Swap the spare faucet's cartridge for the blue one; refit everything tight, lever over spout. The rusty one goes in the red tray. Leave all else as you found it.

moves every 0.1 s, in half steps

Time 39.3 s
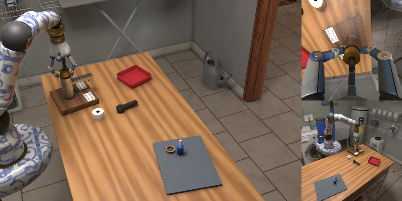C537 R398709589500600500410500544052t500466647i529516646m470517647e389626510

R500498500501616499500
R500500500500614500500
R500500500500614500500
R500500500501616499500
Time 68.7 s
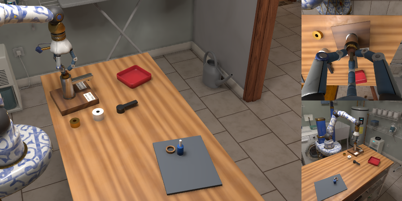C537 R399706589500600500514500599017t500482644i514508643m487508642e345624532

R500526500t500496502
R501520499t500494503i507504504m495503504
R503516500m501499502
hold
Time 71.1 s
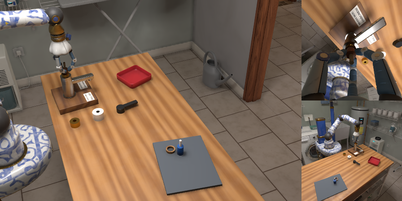C537 R398706589499600499567500426018t500479645i519506645m495508643e327641552

R506494503501526499500
R506494500501442499500i475486484m514485488
R504492498500394500500
R503490500500384500500t500522488i477484483
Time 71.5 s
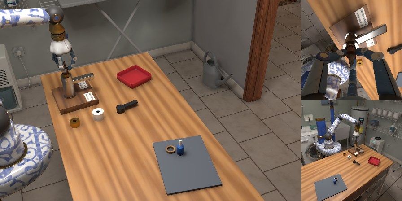C537 R399705589500600499590500457018t500479645i518507645m494508643e328639550

R500490500501382501500
R500490500501382501500i478483484m516486487
R499492499501382501500
R499492499501384501500
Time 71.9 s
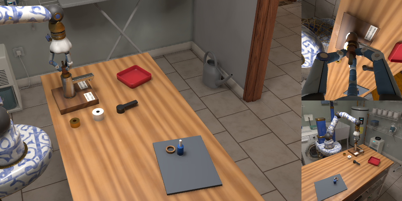C537 R399704590500600500592500539018t500479645i518506645m494508643e335630540

R498492496500384503500
R498492496499384501500i478483484m514486489
R497492494499384501500
R497492494499392501500
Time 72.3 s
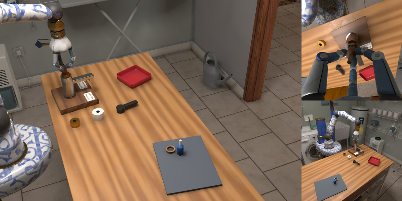C537 R399702590501600501534499594018t500479645i519505645m495508642e343625533

R498494493499430501500
R500500494499472501500t500523487i477483484m512487490
Rt500522488m511487491
hold
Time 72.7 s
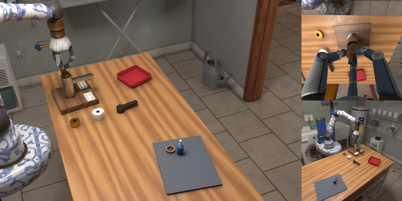C537 R399702589500600500513500599018t500479645i520505645m495508642e345624531

hold
hold
R500500500
Ri477483484m510487492
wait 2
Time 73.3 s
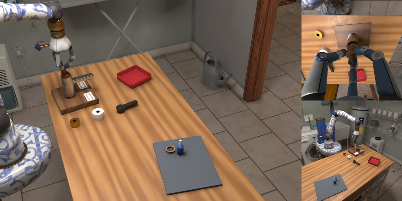C537 R399702589500600500514500599018t500478645i520504645m495508643e345624531

R500488500t500520489i480484486m506489494
R503476503t500519490i483485488m504490496
R516476509t500518491i484486489m502491497
R532486516t500517492i485487491m501492498
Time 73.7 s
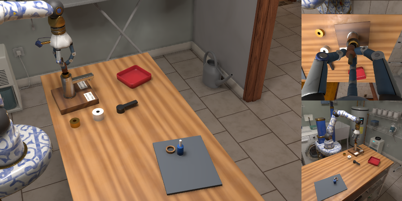C537 R401698591500600500514500599019t500478646i520504645m495507643e345624532

R552504529i486488491m500492498
R571520538500502500500t500516492m500493498
R587532544503514497500i487489492e546544577
R593536547507528495500m501494498
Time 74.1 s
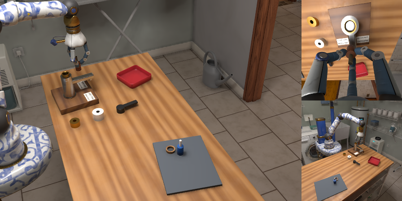C537 R416702599501600501520499598019t500478645i520505645m493507644e351632546

R593536547510538493500
R594536548510540493500t500515493
R594536548511538494500m502494499
R594536548513538495500
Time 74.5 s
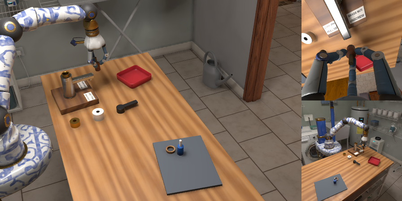C537 R435709609505600506546493589019t500478645i520505645m492507644e363643559

R594534548513538495500
R594534548513538495500
R594536548513540495500
R591534548513540495500i488489493m503495498
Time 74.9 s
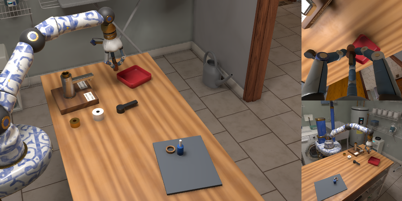C537 R454717619510599511568486572019t500478645i520505645m492507645e380658566

R583532543514538497500
R568532535514536497500
R543538524511524497500
R522544515
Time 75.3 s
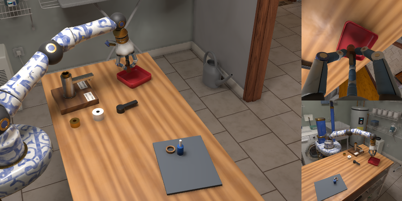C537 R466724626514598515581480556019t500478645i520505645m492507645e395672565

R507536507
R503526503
R499512501
hold
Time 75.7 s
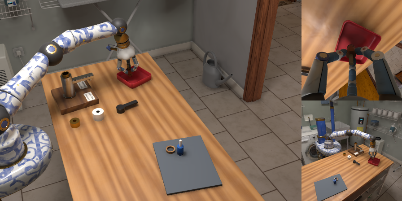C537 R467729626514598516581479556019t500478645i520505645m492507645e395674566

R500498500m503496497
hold
hold
R501510501
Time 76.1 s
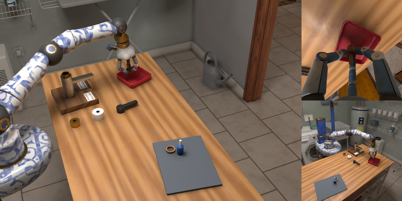C537 R467729626514598516580479556019t500478645i520505645m492507644e394674566

R501522501
R504532501
R503534503
R504530501
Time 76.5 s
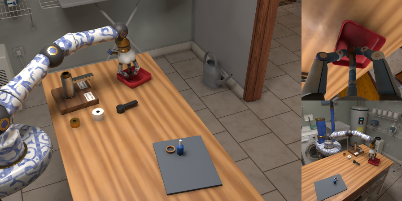C537 R468736627514598516580479556019t500478645i520505645m492507644e395676567

R501520501t500511495i491491495m502497499
R500510500t500504499i497497499m501499500
Rt500499500i501500500m499500500
Rt500498500i501500500
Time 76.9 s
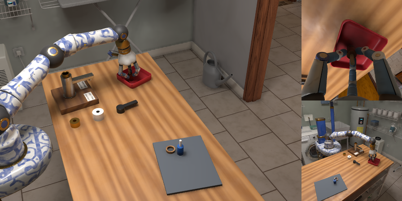C537 R468737627514598516580479556022t500478645i521507646m492508644e395677568

Rt500497500i501500499m498500499
Rm498500500
Rm498501500
hold
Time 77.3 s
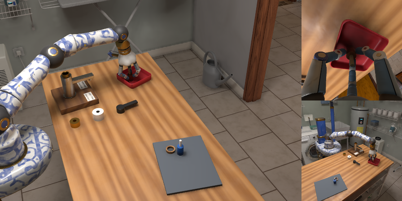C537 R468738627514598516580479556025t500475645i522507645m490509644e395678568

hold
Rt500501501i500501501m497501501
Ri500502501m494502501
R500492500t500496501i504505501m488505502
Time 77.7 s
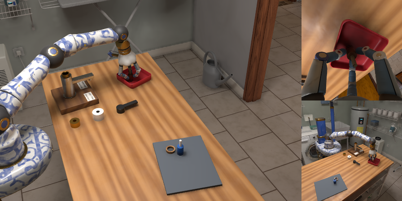C537 R468738627514598516580479556027t500476646i522508646m486510645e395678568

R500482500i503506500m489505501
R498462496i503505500m491504501
R493442490t500498500m495502501
R488432486i501502501
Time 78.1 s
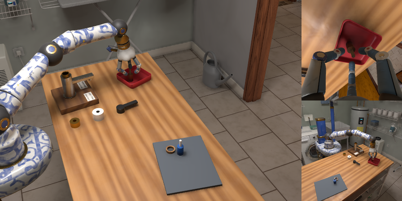C537 R467729626514598516580479556041t500471646i525513646m476514646e394674567

R489434479t500499500e487454488
R501450466m499500500
R516472447
R531490431499502501500
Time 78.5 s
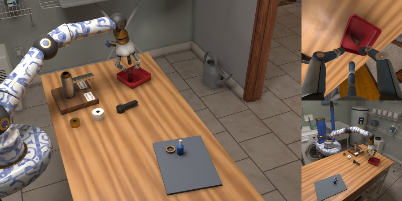C537 R468720617514598517581479555043t500471646i526515647m475515646e392665564

R542498416497508503500
R547500407496512504500
R548502403495512506500
R548502403495512506500
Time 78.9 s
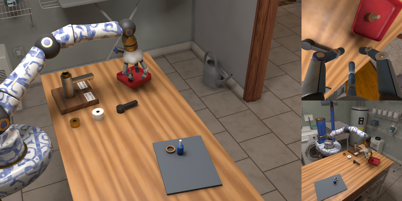C537 R478721598512598513585483550043t500471646i526515647m475515646e395662560

R548502403495512506500
R548502403495512506500
R550502404496512504500
R547502410496512504500
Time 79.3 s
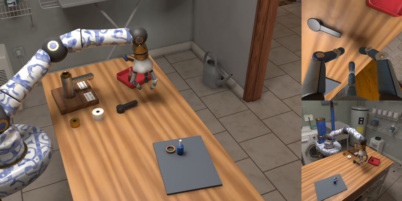C537 R489721578509599509590488542043t500471646i526515647m475515646e403662553

R543502415496512504500
R538502426495514506500
R531502439493514505500
R522502455494512503500
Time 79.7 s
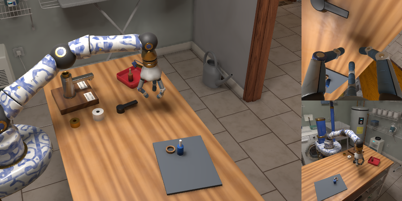C537 R496722564506600504594493534043t500471646i526515647m475515646e412666546

R516500471494512503500
R511498483497510503500
hold
hold
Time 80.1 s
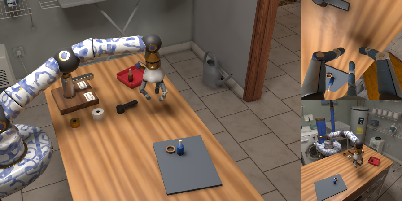C537 R498722560505600503596495529043t500471646i526515647m475515646e416668543

hold
hold
B500499499
B501492495
B502478486
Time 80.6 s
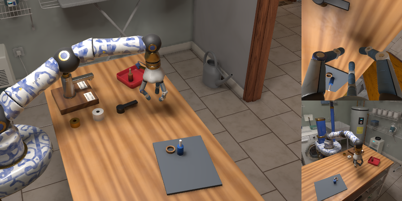C537 R498722559505600502596494529043t500471646i526515647m475515646e416668542

B502463476
B503451468
R500500497500500500500 B503445464
B503444464
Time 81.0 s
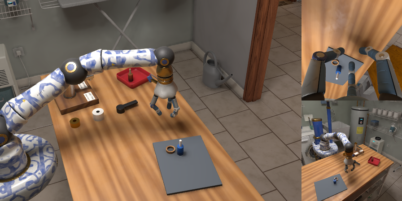C537 R511722529505600502598495521043t500471646i526515647m475515646e428668519

B503449467
B503459473
B502472482
B501488492
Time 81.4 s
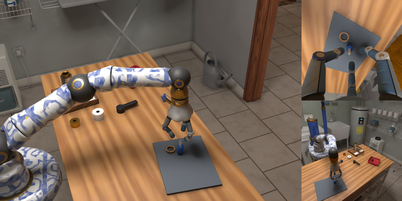C537 R521722498505600502599495513043t500471646i526515647m475515646e437668496

hold
hold
hold
hold
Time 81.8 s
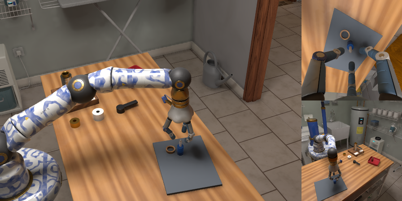C537 R521722498505600501599495513043t500471646i526515647m475515646e437668495

hold
hold
R500512500499500501500t500505500i495498500m504498500
R500526500499500504500t500506498i491495497m507496497
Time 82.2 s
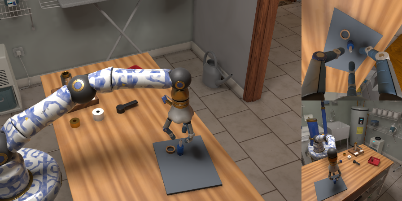C537 R521723498505600501599495513041t500472646i525514647m475514646e438669495

R500540500499500504500t500501500i498499499m501499500
R499550499499500504500t500502499i496498498m503498499
R499550499499500504500t500510497i488493495m512493496
R499544499499500504500t500500501i500500501m500500501
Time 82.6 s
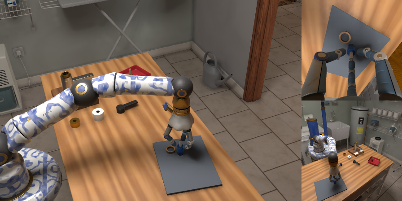C537 R521732498502600500599498513028t500477645i518510644m481511645e439673496

R499532499500500503500t500507498i491495497m509495497
R500520500t500495503i508504504m494504503
R501512499m495503502
Rt500495502i508505503m493504503
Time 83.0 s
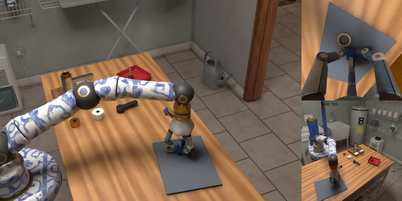C537 R521737497500600500599500513028t500477647i519511646m481511646e440675496

Rt500498500i503502501m497502501
Rt500504500i497498500m502499500
Rt500506500i495497500m505497500
Ri495497500
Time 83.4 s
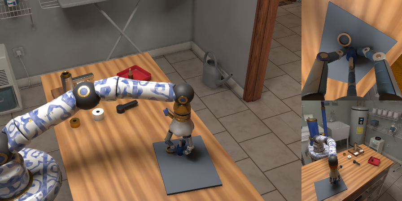C537 R521737497500600500599500513029t500478647i519511647m480512647e440675496

Rt500506500i495497500m505497500
Rt500506500i494497500m505497500
Rt500501499i498499499m505497499
Rt500509495i488493493m511493494
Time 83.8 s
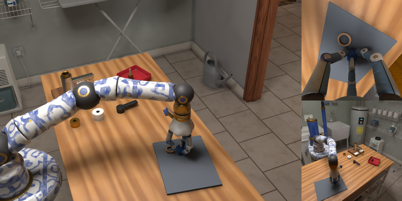C537 R521737497500600500599500513022t500482648i517510648m484510648e440675496

Rt500518490i478487485m521487486
Rt500521488i474485482m525486482
Rt500517491i479488487m520489487
Rt500517492
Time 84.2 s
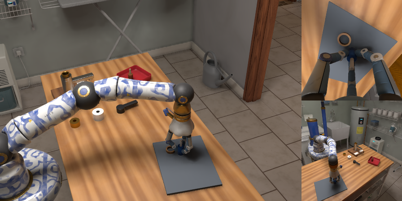C537 R521737497500600500599500513018t500483646i515509646m485508646e440675496

hold
Rt500516492i479487487
R500496500
R500486500
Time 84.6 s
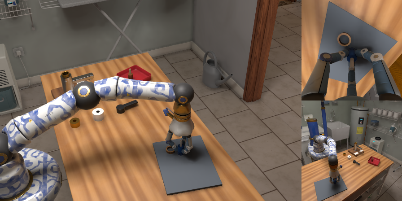C537 R521737497500600500599500513019t500483646i515509646m485508646e440675496

R499472501
R497456503
R493446505
R475452518500492500500
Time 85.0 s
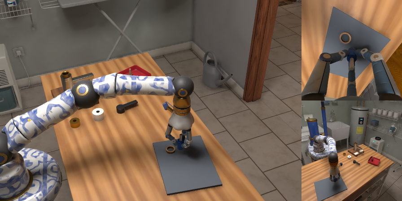C537 R520729498501600500599499513019t500483646i515509646m485508646e439673495

R455466534500484500500
R432474554500482500500t500518491i478486486m522489486
R419474561499482501500t500520490i476485484m524487484
R412474566499480501500t500522488i473484481m527486481
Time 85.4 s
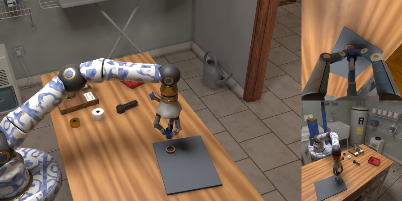C537 R508723507501600500597499524018t500483646i515509646m485509646e427662507

R412474569499480501500t500523487i472483480m528485480
R412474569499480501500e415450536
R411474570499480501500
R411474570499482501500
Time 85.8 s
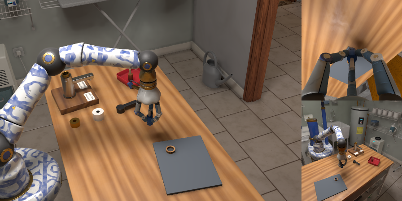C537 R490718521501600500592499538018t500484646i515509646m485509646e409651515

R411474568499482501500
R412474566500480500500
R412474569501480501500
R412474569500482503500
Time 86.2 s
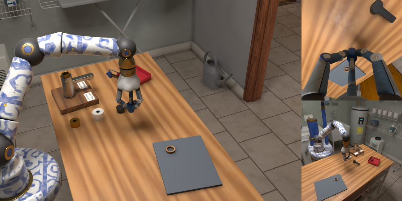C537 R471713536501600501586499551018t500484646i515509646m485509646e392644519

R414474567499482501500
R412474566499480501500
R411476568499480501500
R414476567501482501500
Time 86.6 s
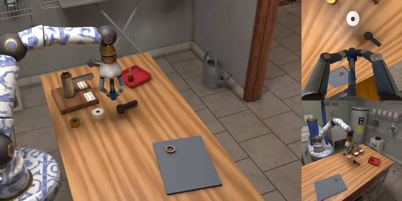C537 R452708550501600500579500562018t500484646i515509646m485509646e378640519

R414476567501482501500
R414474567501480501500
R412474569499480501500e460494493
R412478569499480501500
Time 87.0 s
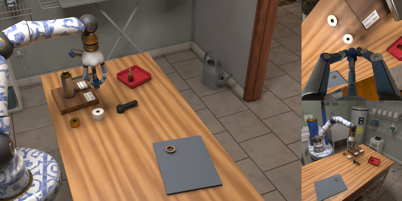C537 R434702564500600500569500572018t500484646i515509646m485509646e368639518

R414480567500480500500
R411484568501482501500
R411490568501482501500
R416496564500480503500
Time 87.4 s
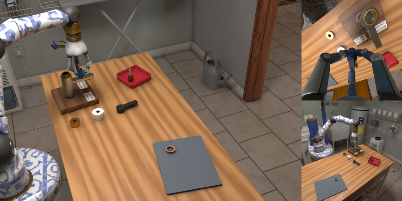C537 R415699578501600500559500581018t500484646i515509646m486509646e360640519

R423500560501480501500
R436502549500482500500
R449504540500482500500
R463504528501480501500
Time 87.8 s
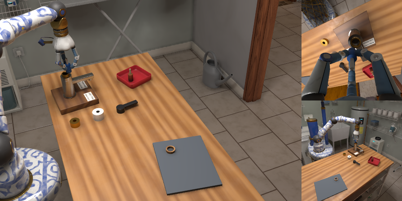C537 R401699589501600500547500588018t500484646i515509646m486509646e357644522

R477502517501482501500
R489498506501488501500
R497500503
hold
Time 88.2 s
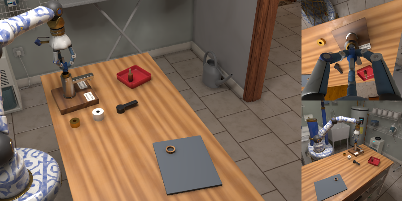C537 R398700591500600500539500592018t500484646i515509646m486509646e356644522

hold
R498504496
R497510494
R496514496
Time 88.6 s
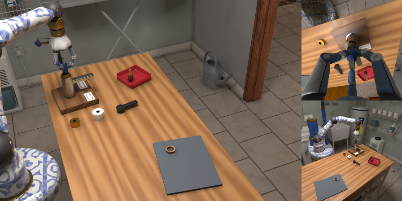C537 R398701591500600500539500592018t500484646i515509646m486509646e355644522

R499516499
R500520500
R500522500
R500520500
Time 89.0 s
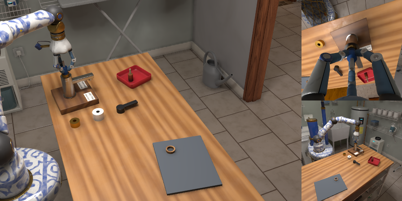C537 R398705590500600500539500592018t500484646i515509646m486509646e354644522

R501516499
R501510499
hold
hold
